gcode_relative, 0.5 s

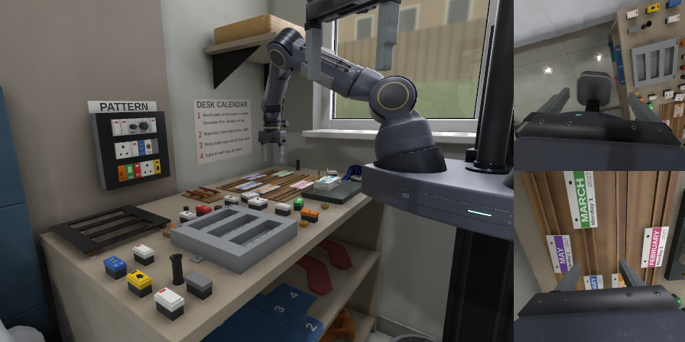R 88 -702 884, 0 0 -100, -31 95 0, 72. L 444 -34 1147, 0 0 -100, 0 -100 0, 110. Base. Camera 777 249 1093, -53 -82 -21, -84 54 -3

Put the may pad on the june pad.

T1 G91 G1 X33.3 Y-89.9 Z-44.3 A0.5 B0.2 C-0.1 S72.0
